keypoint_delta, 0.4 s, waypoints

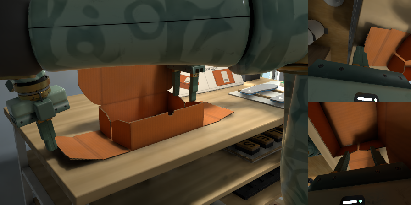R 90 243 837, 0 100 0, -61 0 79, 60. L -228 288 590, 13 99 10, 77 -16 62, 0. Base. Camera 322, 0 31 95, 100 0 0

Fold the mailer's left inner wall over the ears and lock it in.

R500506500498500501503502493 L486493490557469546560481548 B500500500
